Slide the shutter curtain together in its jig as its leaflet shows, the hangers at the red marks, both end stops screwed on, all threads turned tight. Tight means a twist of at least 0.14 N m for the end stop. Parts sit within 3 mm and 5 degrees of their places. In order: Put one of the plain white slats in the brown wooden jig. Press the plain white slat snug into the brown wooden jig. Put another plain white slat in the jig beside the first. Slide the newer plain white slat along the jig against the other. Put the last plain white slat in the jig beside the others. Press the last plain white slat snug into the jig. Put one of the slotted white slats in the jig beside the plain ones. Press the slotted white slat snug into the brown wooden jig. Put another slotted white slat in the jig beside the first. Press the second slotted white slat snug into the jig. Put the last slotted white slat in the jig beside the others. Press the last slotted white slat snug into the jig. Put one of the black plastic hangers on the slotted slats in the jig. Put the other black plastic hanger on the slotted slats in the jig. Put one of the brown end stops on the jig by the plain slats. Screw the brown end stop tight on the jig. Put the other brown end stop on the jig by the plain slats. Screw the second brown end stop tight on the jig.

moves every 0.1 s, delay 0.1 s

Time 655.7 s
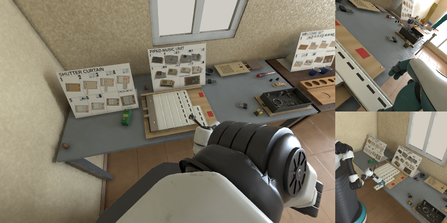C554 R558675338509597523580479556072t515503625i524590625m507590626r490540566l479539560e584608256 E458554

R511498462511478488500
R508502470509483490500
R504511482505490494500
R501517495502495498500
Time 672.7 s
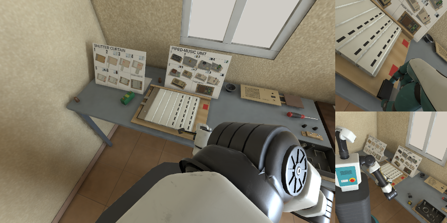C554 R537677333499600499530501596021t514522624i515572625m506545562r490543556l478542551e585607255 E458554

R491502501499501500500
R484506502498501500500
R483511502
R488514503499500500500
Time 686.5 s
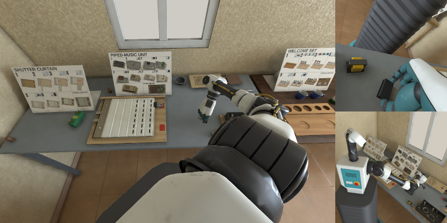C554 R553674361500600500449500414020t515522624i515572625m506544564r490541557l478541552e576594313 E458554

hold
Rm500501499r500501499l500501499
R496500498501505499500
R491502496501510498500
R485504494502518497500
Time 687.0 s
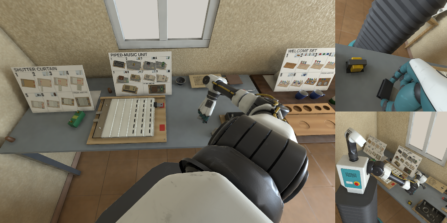C554 R552675361501600500446501416021t515522624i515572625m506545562r490542556l478542551e577593312 E458554

R481506493503525496500
R480507492505528496500
R480507491505529497500
R482506492506530498500
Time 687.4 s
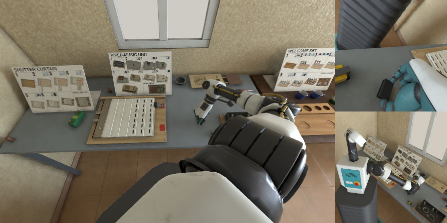C554 R545678358507600504421508439021t515522624i515572625m506545562r490542556l478542551e584587309 E458554

R484505493506530498500
R487504494506530499500
R489503494507530500500
R491502494507527500500
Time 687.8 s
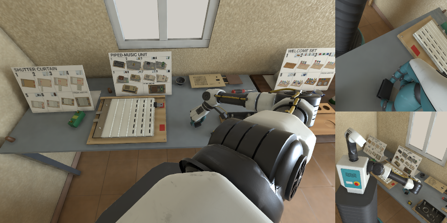C554 R540681356512599507405513473021t515522624i515572625m506545562r490542556l478542551e589579309 E458554

R493501494506523501500
R494500495505520501500
R495500495504519502500
R496499494504520502500
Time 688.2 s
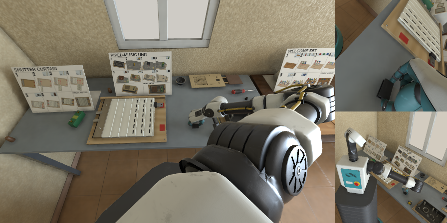C554 R538682354514598510401514508021t515522624i515572625m506545562r490542556l478542551e592574307 E458554

R497499494504520502500
R497498494504521502500
R497498494505521503500
R498498494504519503500
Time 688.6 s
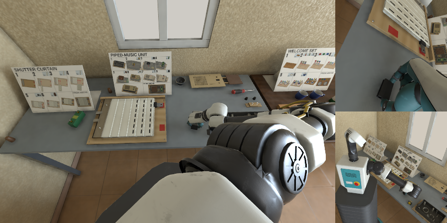C554 R536682352515598511409509539021t515522624i515572625m506545562r490542556l478542551e596582293 E458554

R499498495503516503500
R500497495503519503500
R501497493503524504500
R501496491503528505500
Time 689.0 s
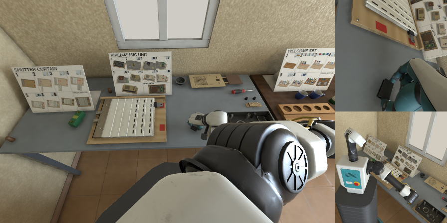C554 R537682350513598512420504559021t515522624i515572625m506545562r490542556l478542551e597586287 E458554

R501496490502530505500
R501495488502530506500
R500495488501529506500
R501495487499529506500
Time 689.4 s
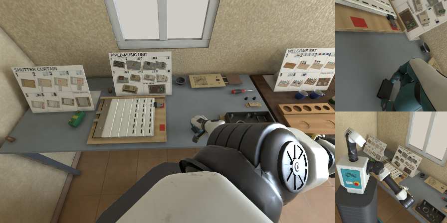C554 R537680346510599510450496587021t515522624i515572625m506545562r490542556l478542551e596591276 E458554

R500494486498529506500
R500494485497529505500
R500494484497528504500
R500495487497523503500
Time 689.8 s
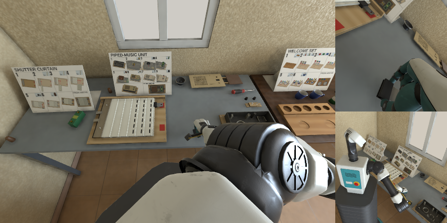C554 R538678340505600505490496599021t515522624i515572625m506545562r490542556l478542551e593597265 E458554

R500497490497516502500
R499498495498509501500
hold
hold
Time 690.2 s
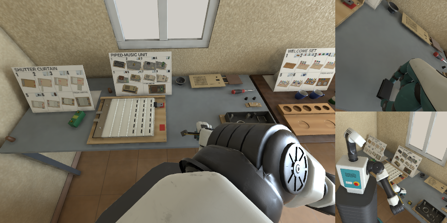C554 R539677336502600500516499599021t515522624i515572625m506545562r490542556l478542551e590602259 E458554

hold
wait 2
R498499501
hold
hold
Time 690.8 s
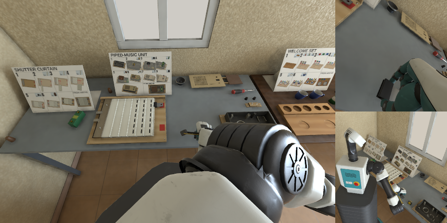C554 R538677336502600500516499599021t515522624i515572625m506545562r490542556l478542551e590602259 E458554

hold
R499499500 B502503502
B507512508
B515525518
B523537528
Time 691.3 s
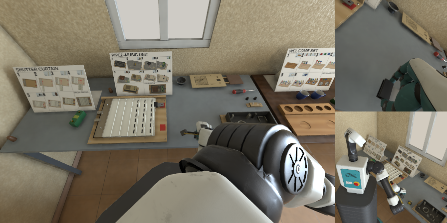C554 R537678336501600500516500599021t515522624i515572625m506545562r490542556l478542551e587603259 E458554

B528547535
B530551538
B528548536
B525541531
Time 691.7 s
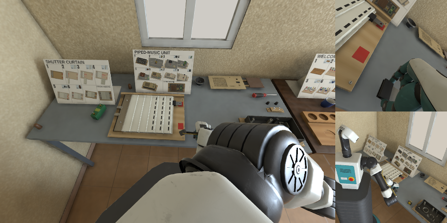C554 R538677336502600500516499599021t515522624i515572625m506545562r490542556l478542551e587603259 E458554

B519531523
B510516512
hold
hold
